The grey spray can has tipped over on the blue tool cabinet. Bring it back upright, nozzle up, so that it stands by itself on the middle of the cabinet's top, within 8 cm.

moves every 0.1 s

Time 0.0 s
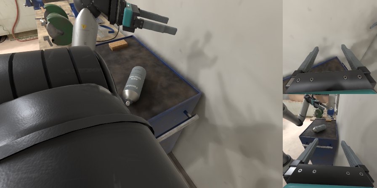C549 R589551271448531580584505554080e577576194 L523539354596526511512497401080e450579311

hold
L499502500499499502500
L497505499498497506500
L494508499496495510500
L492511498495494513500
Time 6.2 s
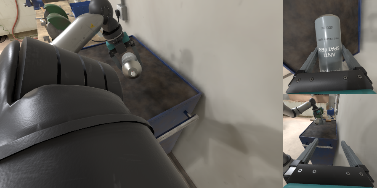C549 R589551271448531580584505554080e577576194 L491586363536593506588464530072e429558312

L497491510490488490500
L497492510490488490500
L496493511491488490500
L496493511491488490500
L496493511490487490500
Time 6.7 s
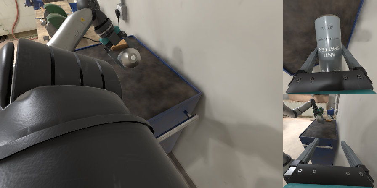C549 R589550271448531580584505554080e577576194 L489582369553585500570457556072e431560313

L496494511490487490500
L496495512490488490500
L496496512490488490500
L497496512491488490500
L496496512491488490500
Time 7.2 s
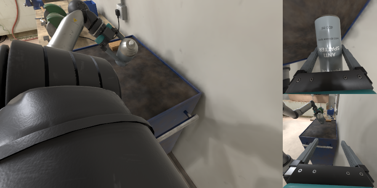C549 R589550271448531579584505554080e577576194 L486580375569573498546459579072e433561314

L496496512490488490500
L496498512490487490500
L497498511490487490500
L497499510490488490500
L496499511491488490500
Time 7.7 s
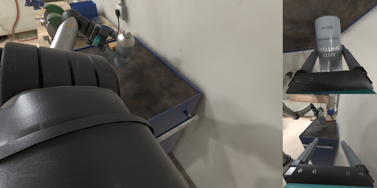C549 R589550271448531580584505554080e577576194 L484579382582558503518469594072e435563314

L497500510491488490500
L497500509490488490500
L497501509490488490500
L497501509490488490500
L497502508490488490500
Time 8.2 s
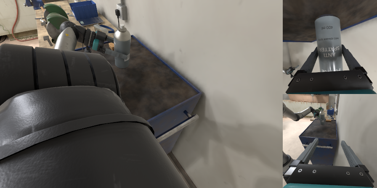C549 R589550271448531579584505554080e577576194 L483580387589543514491487599072e437567313

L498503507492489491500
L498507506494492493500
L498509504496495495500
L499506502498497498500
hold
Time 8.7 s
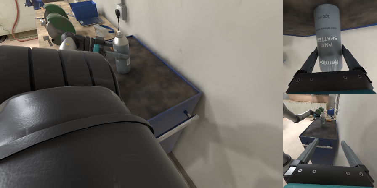C549 R589550271448531579584505554080e577576194 L482583391592534522477499597071e438571311

hold
hold
L501502500499500500510
hold
hold
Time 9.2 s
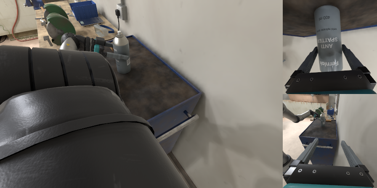C549 R589551271448531580584505554080e577576194 L482584391591534522476500597080e438571311

L500500500
L493498498
L483495496
L472491493
L462487491
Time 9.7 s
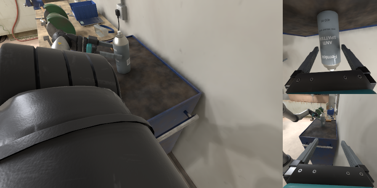C549 R589550271448531579584505554080e577576194 L473581388591534522476500597080e436569310

L457483490e487485500
L458479490
L463479491
L472481493
L483487496
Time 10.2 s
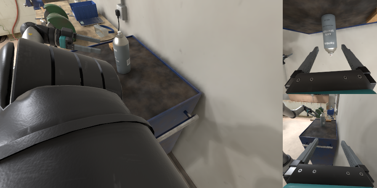C549 R589551271448531579584505554080e577576194 L453571384591534522477500597080e428560310

L493494499
hold
hold
hold
hold
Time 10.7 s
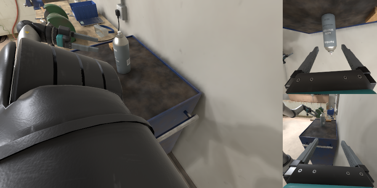C549 R589551271448531579584505554080e577576194 L453570384591534522477500597080e428559310

hold
hold
hold
hold
hold
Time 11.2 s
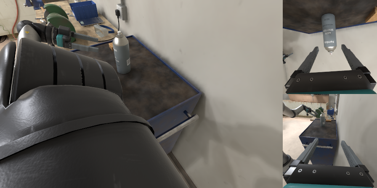C549 R589551271448531579584505554080e577576194 L453570384591534522477500597080e428559310

done
